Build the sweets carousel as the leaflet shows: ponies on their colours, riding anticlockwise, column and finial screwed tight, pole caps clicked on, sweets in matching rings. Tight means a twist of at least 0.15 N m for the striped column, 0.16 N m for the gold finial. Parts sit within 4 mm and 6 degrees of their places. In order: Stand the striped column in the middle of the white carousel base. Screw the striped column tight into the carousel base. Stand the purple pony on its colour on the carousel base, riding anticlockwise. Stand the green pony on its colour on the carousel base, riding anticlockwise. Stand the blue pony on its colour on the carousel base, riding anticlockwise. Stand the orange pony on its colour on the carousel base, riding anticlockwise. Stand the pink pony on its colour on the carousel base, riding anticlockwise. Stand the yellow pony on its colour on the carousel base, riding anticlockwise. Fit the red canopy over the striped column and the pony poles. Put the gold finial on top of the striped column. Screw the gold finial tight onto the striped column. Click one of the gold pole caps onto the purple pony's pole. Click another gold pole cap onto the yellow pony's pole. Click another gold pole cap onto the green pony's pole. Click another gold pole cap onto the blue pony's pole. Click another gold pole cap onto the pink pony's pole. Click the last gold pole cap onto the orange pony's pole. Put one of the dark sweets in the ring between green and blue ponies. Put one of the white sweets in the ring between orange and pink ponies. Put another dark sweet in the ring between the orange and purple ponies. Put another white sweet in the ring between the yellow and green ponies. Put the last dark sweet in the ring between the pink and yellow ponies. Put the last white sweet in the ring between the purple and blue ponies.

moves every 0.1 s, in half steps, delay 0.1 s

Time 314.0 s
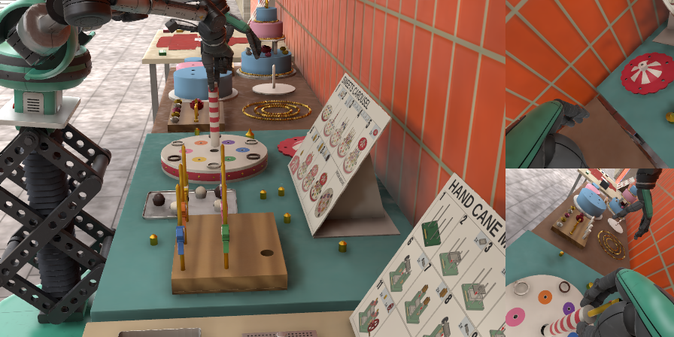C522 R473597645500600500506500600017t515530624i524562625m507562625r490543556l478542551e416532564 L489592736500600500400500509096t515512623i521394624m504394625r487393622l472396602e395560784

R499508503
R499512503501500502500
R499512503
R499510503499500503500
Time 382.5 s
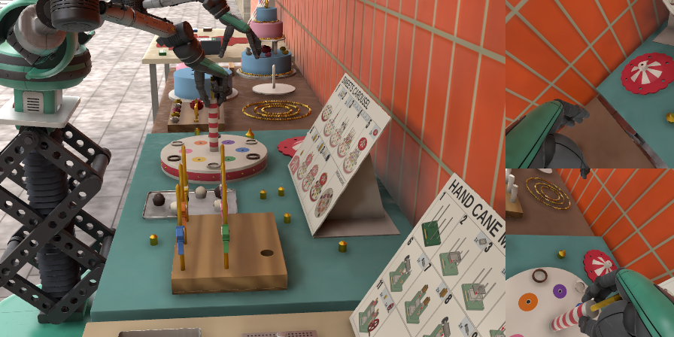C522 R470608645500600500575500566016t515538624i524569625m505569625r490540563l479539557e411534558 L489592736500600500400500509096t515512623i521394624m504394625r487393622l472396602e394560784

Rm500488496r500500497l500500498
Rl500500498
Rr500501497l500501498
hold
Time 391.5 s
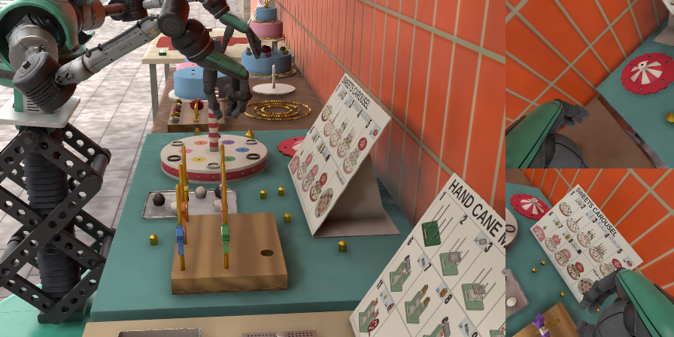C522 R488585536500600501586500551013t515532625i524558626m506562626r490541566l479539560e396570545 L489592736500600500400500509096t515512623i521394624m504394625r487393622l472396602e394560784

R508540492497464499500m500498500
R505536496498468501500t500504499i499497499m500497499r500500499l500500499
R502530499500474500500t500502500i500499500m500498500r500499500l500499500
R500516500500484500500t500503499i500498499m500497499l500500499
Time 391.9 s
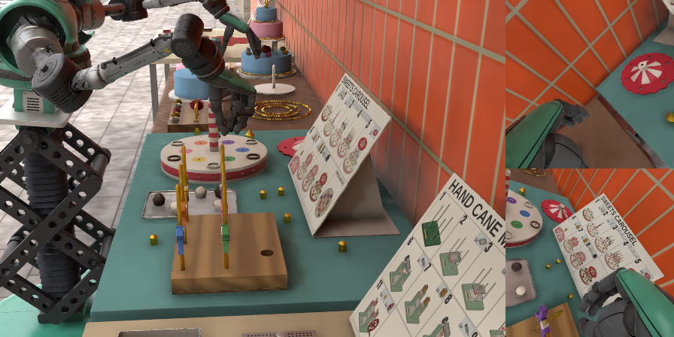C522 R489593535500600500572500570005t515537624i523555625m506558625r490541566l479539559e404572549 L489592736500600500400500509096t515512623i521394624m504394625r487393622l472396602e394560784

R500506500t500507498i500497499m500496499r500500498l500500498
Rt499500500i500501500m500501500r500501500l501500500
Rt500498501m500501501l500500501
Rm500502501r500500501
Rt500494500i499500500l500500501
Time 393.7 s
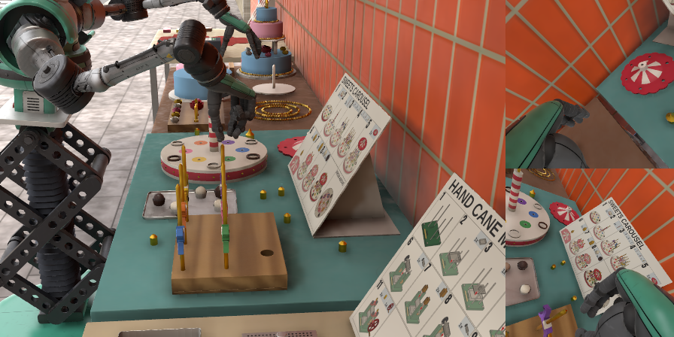C522 R489595536500600500569500573019t513522624i521555625m506556626r490540566l479539560e404573550 L489592736500600500400500509096t515512623i521394624m504394625r487393622l472396602e394560784

R481548521
R488550507
R492536497
R495518493
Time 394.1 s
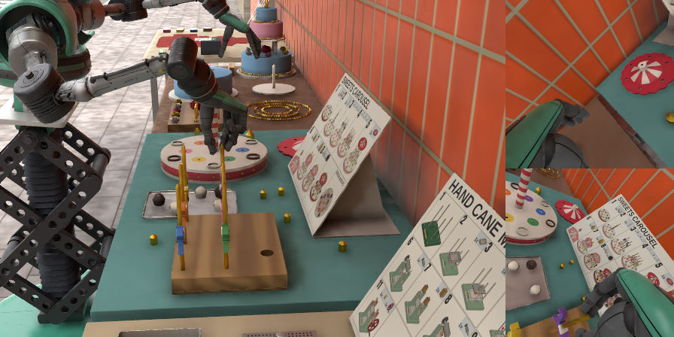C522 R484603540500600500568500573019t514522624i521555625m506556626r490540566l479539560e395576546 L489591736500600500400500509096t515512623i521394624m504394625r487393622l472396602e394560784

hold
hold
hold
Rt499502501
Rt500509499
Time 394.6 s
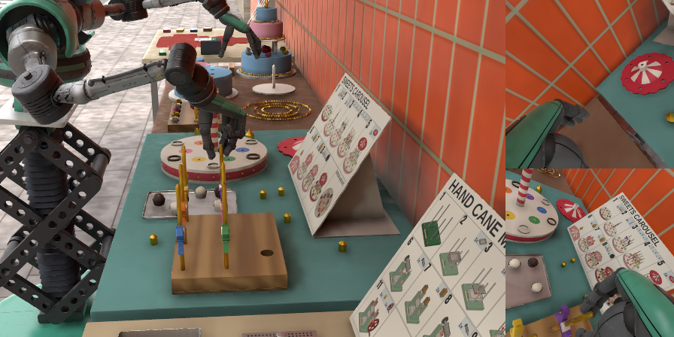C522 R484605539500600500568500573019t514522624i521555625m506556626r490540566l479539560e394577546 L489592736500600500400500509096t515512623i521394624m504394625r487393622l472396602e394560784

R500500500t501510499
Rt502511498
Rt502509498
Rt501509498
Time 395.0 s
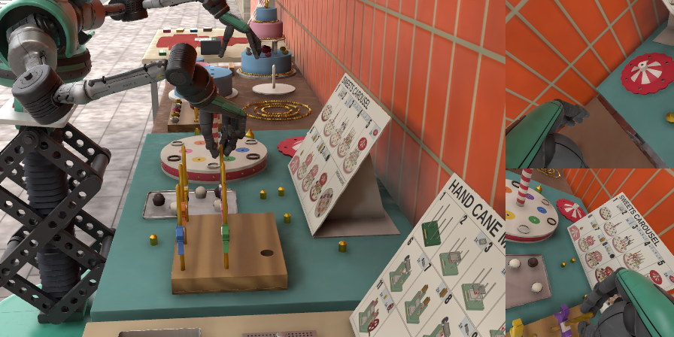C522 R484606539500600500568500573008t514533623i521555625m506556626r490540566l479539560e394577546 L489592736500600500400500509096t515512623i521394624m504394625r487393622l472396602e394560784

Rt501508499
Rt501507499
Rt501506499
Rt501508498
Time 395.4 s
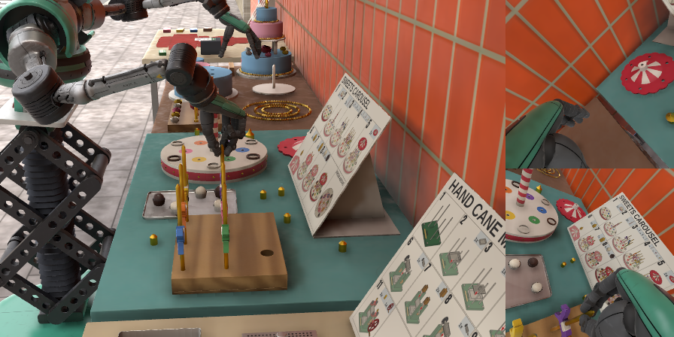C522 R484605539500600500568500573002t516540623i521556625m506557626r490540566l479539560e394577546 L489592736500600500400500509096t515512623i521394624m504394625r487393622l472396602e394560784

hold
Ri500497500m500498499
Ri500497500
R500494500t500505498
R500482500
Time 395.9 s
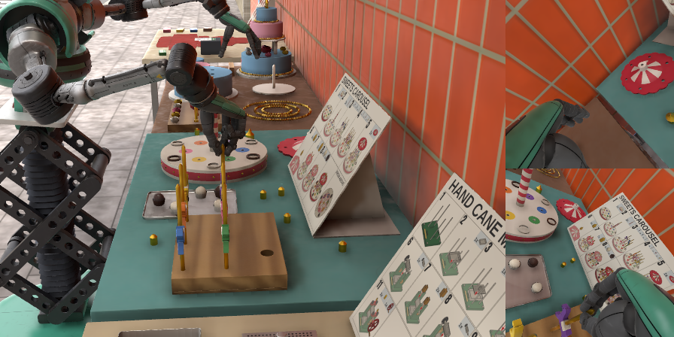C522 R484605539500600500568500573000t516542622i521557626m506558626r490540566l479539560e394577546 L489592736500600500400500509096t515512623i521394624m504394625r487393622l472396602e394560784

R498472501
R498470501
R498476501
hold
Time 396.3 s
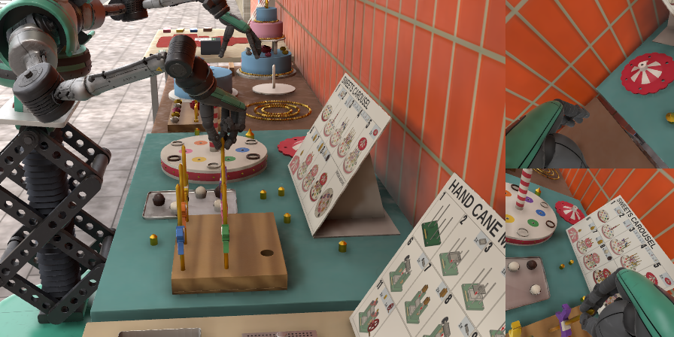C522 R484601540500600500568500573000t516542622i521556626m506558626r490540566l479539560e395576546 L489592736500600500400500509096t515512623i521394624m504394625r487393622l472396602e394560784

hold
hold
R500480500
R500460500
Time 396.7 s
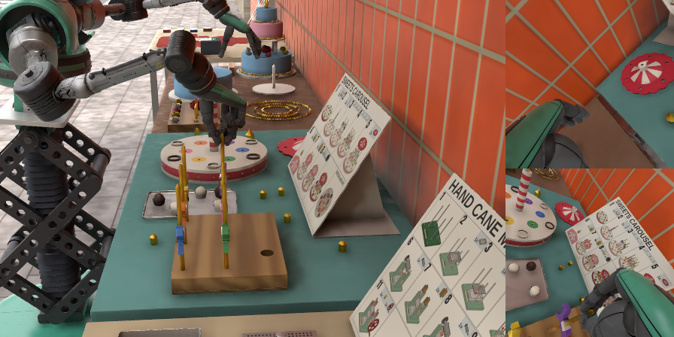C522 R484600540500600500568500573000t516542622i521556626m506558626r490540566l479539560e395575546 L489592736500600500400500509096t515512623i521394624m504394625r487393622l472396602e394560784

R500440500500498500500
R500436504500496500500
R501440517500492500500
R503454533500488500500
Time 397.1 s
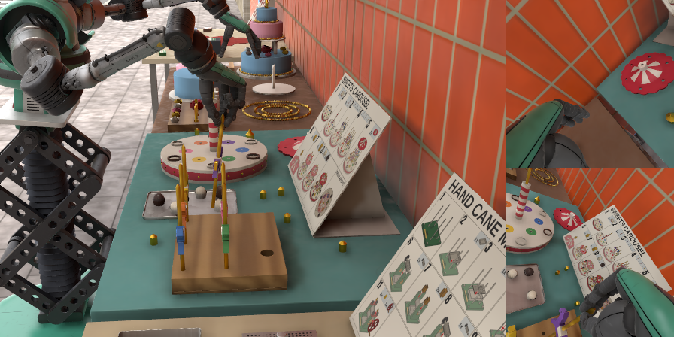C522 R484590540500600500568500574000t516543622i521556626m506558626r490540566l479539560e399572547 L489592736500600500400500509096t515512623i521394624m504394625r487393622l472396602e394560784

R508472555500484500500
R513486575500482500500
R515494596500478500500
R516498608500476500500
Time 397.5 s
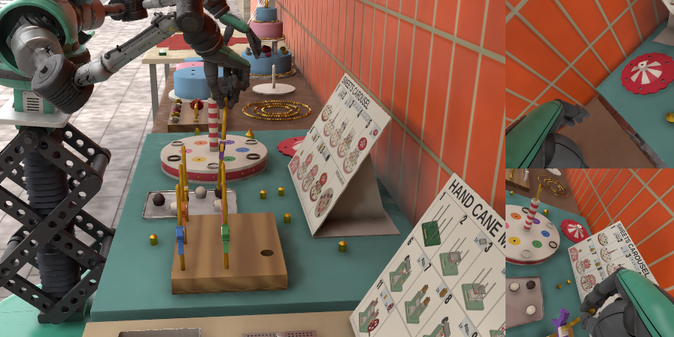C522 R486583552500600500559500581000t516543622i521556626m506558626r490540566l479539560e403572549 L489592736500600500400500509096t515512623i521394624m504394625r487393622l472396602e394560784

R517500615500476500500
R517500617500476500500e536514528
R517498617500474500500e540510533
R517498617502474499500
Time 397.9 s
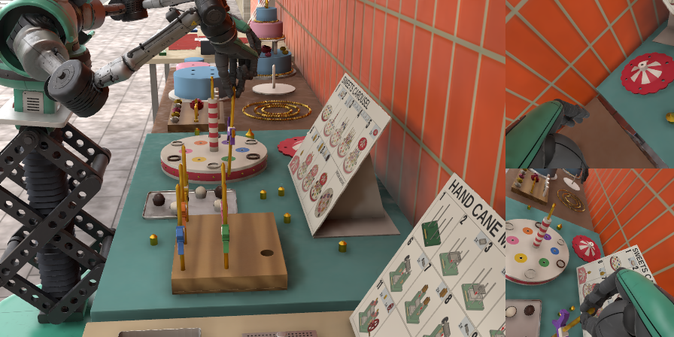C522 R489583575500600500544501590000t516543622i521556626m506558626r490540566l479539560e410576554 L489592736500600500400500509096t515512623i521394624m504394625r487393622l472396602e395560784

R519500616502474499500
R519500614502474499500
R518498617500474500500
R517498615500476500500
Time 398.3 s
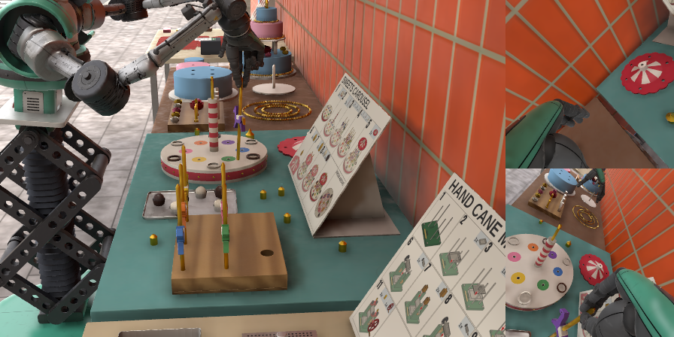C522 R493583595500600500529500596000t516543622i521556626m506558626r490540566l479539560e419578563 L489592736500600500400500509096t515512623i521394624m504394625r487393622l472396602e394560784

R518500617500476500500
R515500616502474499500
R509498616502474499500
R501498615500474500500
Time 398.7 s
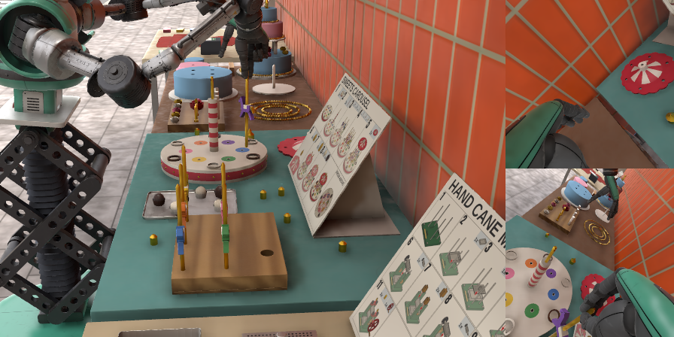C522 R496583619499600500511500599000t516543622i521556626m506558626r490540566l479539560e429577576 L489592736500600500400500509096t515512623i521394624m504394625r487393622l472396602e394560784

R489500616500476500500
R477500612500476500500
R462498604502476499500
R453498592502476499500e509502527
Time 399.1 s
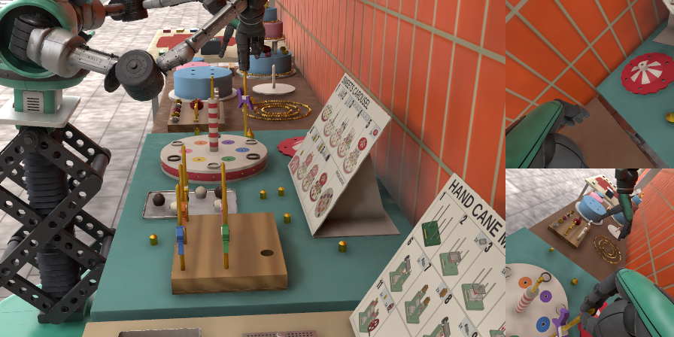C522 R493583644499600500492500600000t516543622i521556626m506558626r490540566l479539560e435577588 L489592736500600500400500509096t515512623i521394624m504394625r487393622l472396602e395560784

R448504581502478499500e505498511
R450508567500482500500e502502510
R462520549500484500500
R475536533500488500500
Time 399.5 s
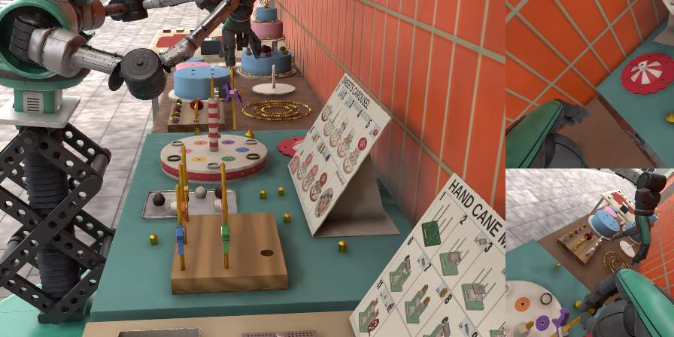C522 R484584660500600500477500597000t516543622i521556626m506558626r490540566l479539560e437577593 L489591736500600500400500509096t515512623i521394624m504394625r487393622l472396602e395560784

R487542516503492501500
R494540507503494501500
R500528500
R500518500
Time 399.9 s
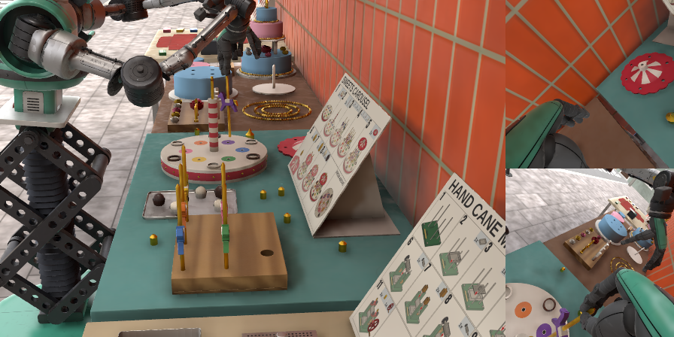C522 R481592663500600501472499596000t516543622i521556626m506558626r490540566l479539560e436582594 L489592736500600500400500509096t515512623i521394624m504394625r487393622l472396602e395560784

hold
hold
hold
hold
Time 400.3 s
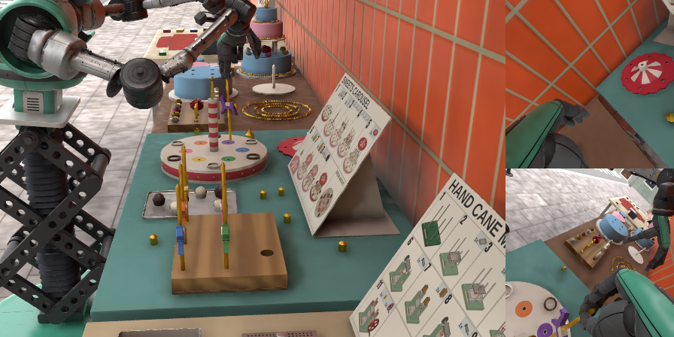C522 R481594664500600501472499596000t516543622i521556626m506558626r490540566l479539560e435583594 L489592736500600500400500509096t515512623i521394624m504394625r487393622l472396602e394560784

hold
hold
hold
R499500498
R500502500504500500500
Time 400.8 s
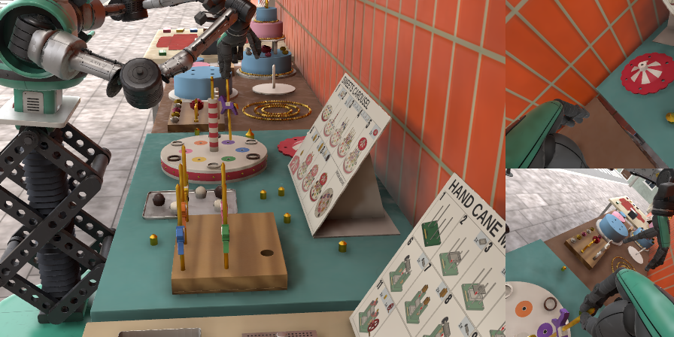C522 R481594663500600501472499596000t516543622i521556626m506558626r490540566l479539560e435583594 L489592736500600500400500509096t515512623i521394624m504394625r487393622l472396602e394560784

R500506500508500503500
R500508500511500504500
R500510500512500503500
R500510500512500503500
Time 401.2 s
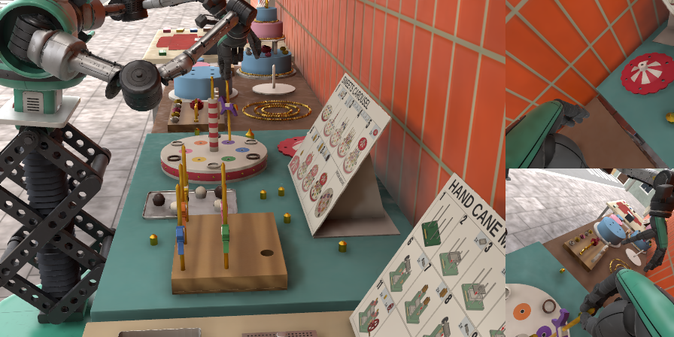C522 R481595664498600505472495596000t516543622i521556626m506558626r490540566l479539560e435584593 L489592736500600500400500509096t515512623i521394624m504394625r487393622l472396602e394560784

R498506501510500502500
R501504502507500501500
R501502502
hold
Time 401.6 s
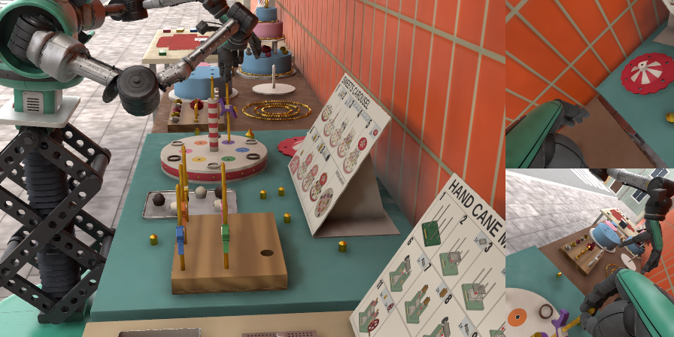C522 R481596664496599512472487595000t516543622i521556626m506558626r490540566l479539560e433587592 L489592736500600500400500509096t515512623i521394624m504394625r487393622l472396602e394560784

hold
hold
R498500501
R497500503
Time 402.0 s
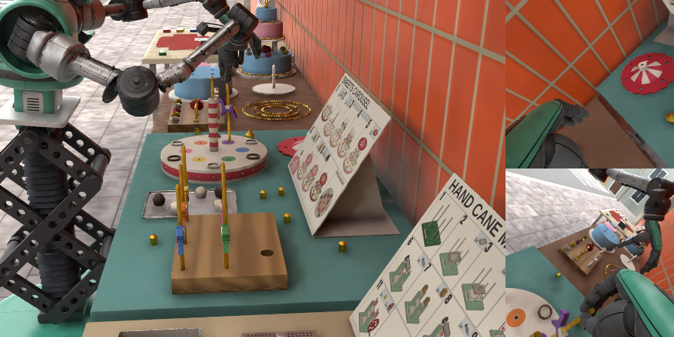C522 R481596664496599513472487595000t516543622i521556626m506558626r490540566l479539560e433587592 L489592736500600500400500509096t515512623i521394624m504394625r487393622l472396602e394560784

R495500504
R494500507
R495502504
R495502504
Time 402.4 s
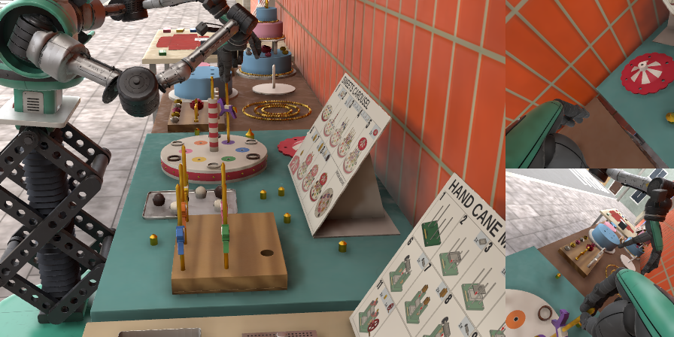C522 R481597665496599513472487595000t516543622i521556626m506558626r490540566l479539560e433588593 L489592736500600500400500509096t515512623i521394624m504394625r487393622l472396602e395560784

hold
hold
hold
hold
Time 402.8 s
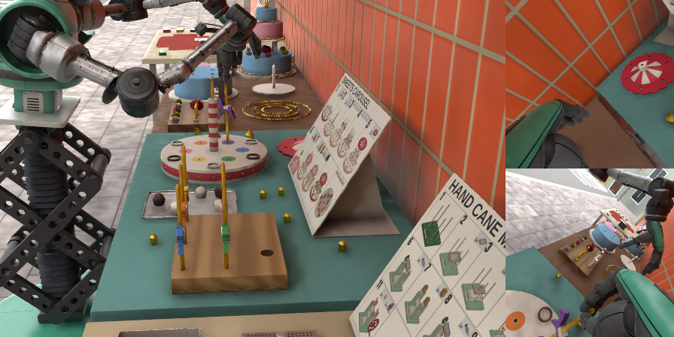C522 R480597665496599513472487595000t516543622i521556626m506558626r490540566l479539560e433588593 L489592736500600500400500509096t515512623i521394624m504394625r487393622l472396602e395560784

hold
R501498502
R502498504
R501500502
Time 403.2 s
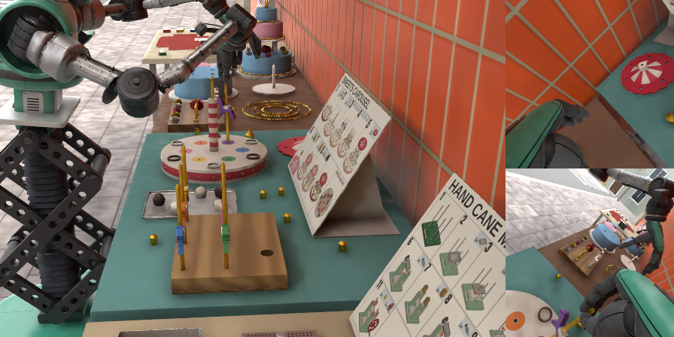C522 R480597666496599513472487595000t516543622i521556626m506558626r490540566l479539560e433588593 L489592736500600500400500509096t515512623i521394624m504394625r487393622l472396602e395560784

R500504500
R500506500
R500506500
hold
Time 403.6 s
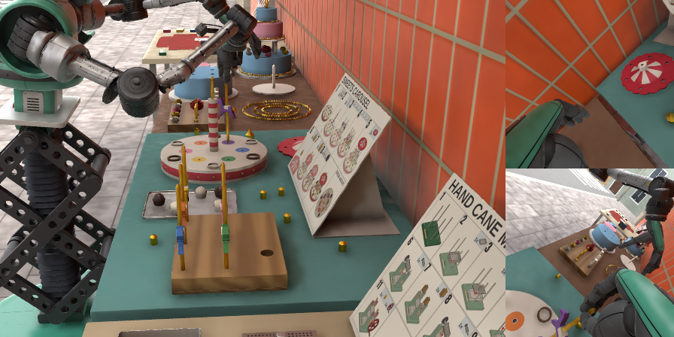C522 R480597666496599513472487595000t516543622i521556626m506559626r490540566l479539560e433588593 L489592736500600500400500509096t515512623i521394624m504394625r487393622l472396602e394560784

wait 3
R499500498
R499498498
R500496500
R500494500
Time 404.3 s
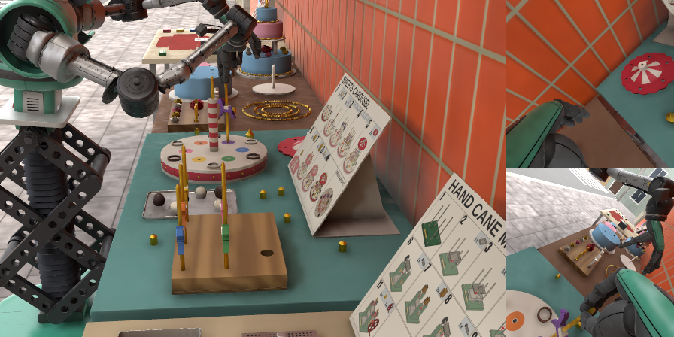C522 R480597666496599513472487595000t516543622i521556626m506559626r490540566l479539560e433588593 L489592736500600500400500509096t515512623i521394624m504394625r487393622l472396602e395560784

R500494500
hold
hold
hold
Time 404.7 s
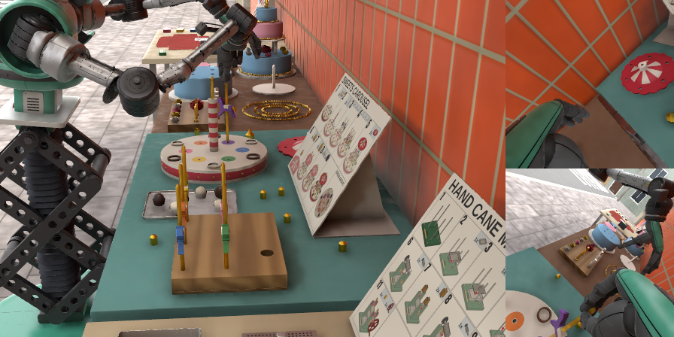C522 R480597666496599513472487595000t516543622i521556626m506559626r490540566l479539560e433588593 L489592736500600500400500509096t515512623i521394624m504394625r487393622l472396602e395560784

hold
hold
hold
R501498502
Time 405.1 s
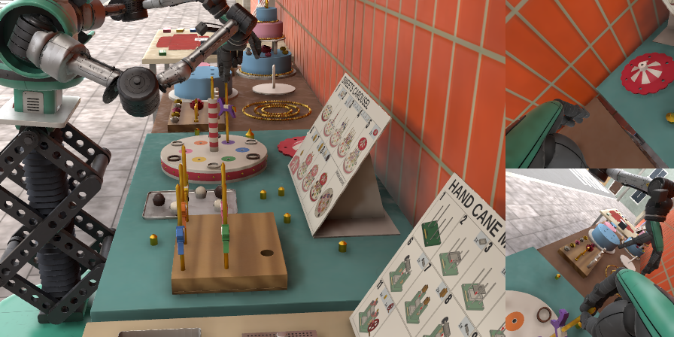C522 R480597666496599513472487595000t516543622i521556626m506559626r490540566l479539560e433588593 L489592736500600500400500509096t515512623i521394624m504394625r487393622l472396602e395560784

hold
R503498503
hold
hold
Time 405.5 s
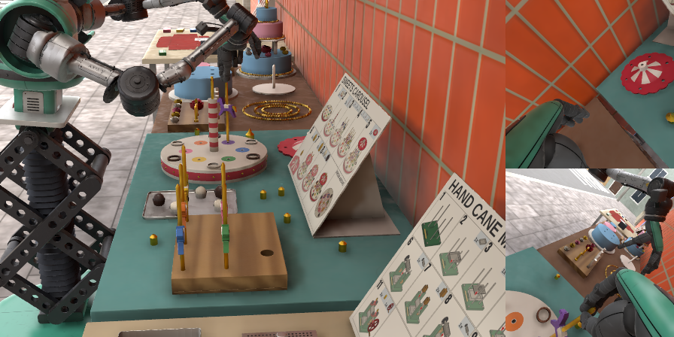C522 R481596666496599513472487595000t516543622i521556626m506559626r490540566l479539560e433587594 L489592736500600500400500509096t515512623i521394624m504394625r487393622l472396602e395560784

hold
hold
hold
hold
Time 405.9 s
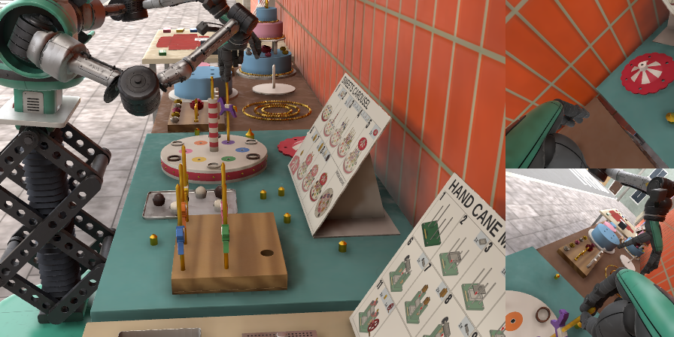C522 R481596666496599513472487595000t516543622i521556626m506559626r490540566l479539560e433587594 L489592736500600500400500509096t515512623i521394624m504394625r487393622l472396602e395560784

hold
R501500502
hold
R501502502
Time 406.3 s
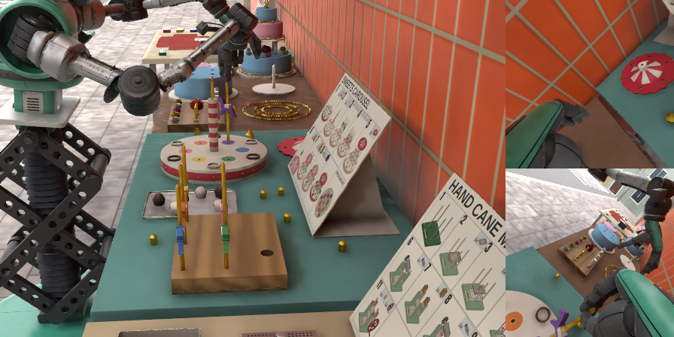C522 R481596666496599513472487595000t516543622i521556626m506559626r490540566l479539560e434587594 L489592736500600500400500509096t515512623i521394624m504394625r487393622l472396602e395560784

R498504501
R498506501
R500506500
R500504500
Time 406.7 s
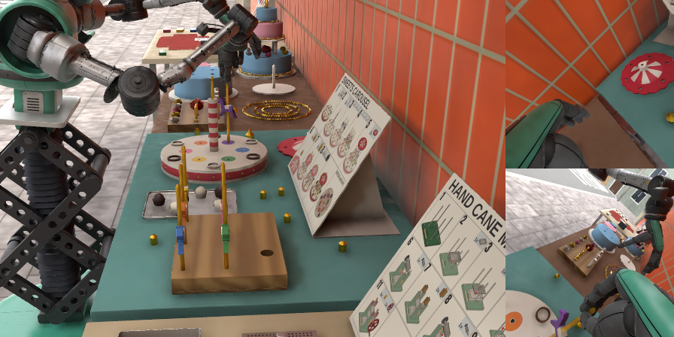C522 R481597667496599513472487595000t516543622i521556626m506559626r490540566l479539560e433588594 L489592736500600500400500509096t515512623i521394624m504394625r487393622l472396602e395560784

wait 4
R500500500
R500498500
R500496500
R500494500
hold
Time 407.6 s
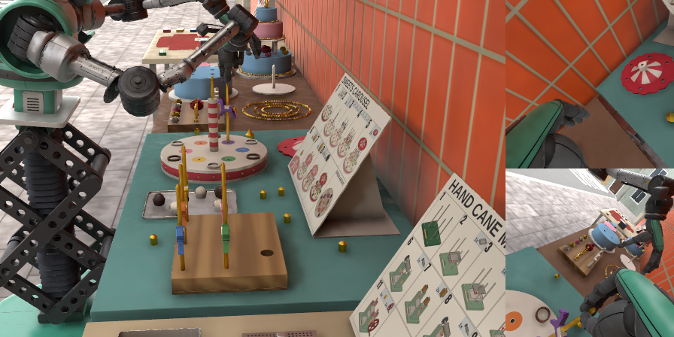C522 R481597667496599513472487595000t516543622i521556626m506559626r490540566l479539560e433588594 L489592736500600500400500509096t515512623i521394624m504394625r487393622l472396602e395560784

hold
hold
hold
hold
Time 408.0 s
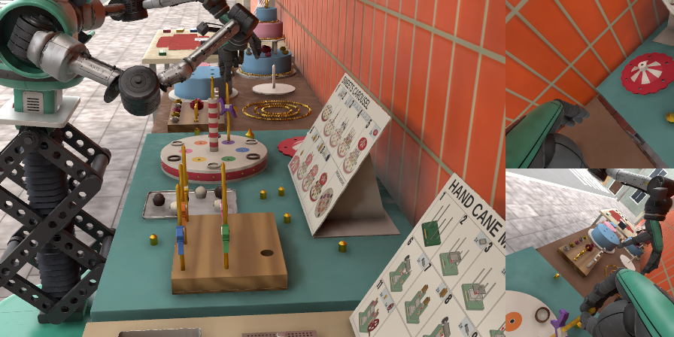C522 R481597667496599513472487595000t516543622i521556626m506559626r490540566l479539560e434587594 L489592736500600500400500509096t515512623i521394624m504394625r487393622l472396602e395560784

hold
R499498498
hold
R498498496
R497500497
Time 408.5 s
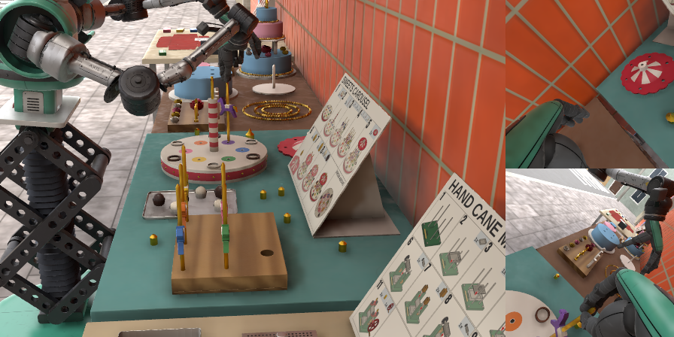C522 R481597667496599513472487595000t516543622i521556626m506559626r490540566l479539560e434587594 L489592736500600500400500509096t515512623i521394624m504394625r487393622l472396602e395560784

R498500496
R498500496
hold
hold
